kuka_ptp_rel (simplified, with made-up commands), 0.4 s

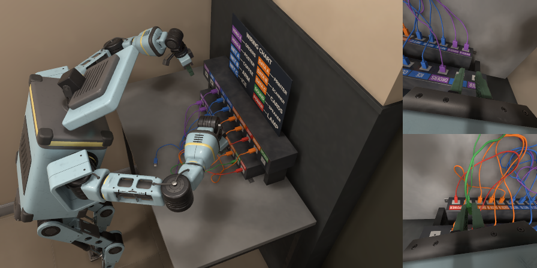R joints 123 40 -93 93 87 -76 37, 599 -187 164, 31 11 -94, -31 95 1, 11. L joints 114 38 -68 81 73 -96 40, 639 265 233, 34 0 -94, -1 100 -1, 25. Torso joints 429. Base. Camera 129 -1118 1388, 26 63 -74, 93 -37 1

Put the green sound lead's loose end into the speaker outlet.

R: PTP_REL {A1 1.05, A2 2.19, A3 -1.61, A4 -11.96, A5 0.35, A6 -0.84, A7 0.32}
R: GRIP(0.0)
L: PTP_REL {A1 0.10, A2 -0.05, A3 0.02, A4 -0.09, A5 0.01, A6 -0.05, A7 -0.05}
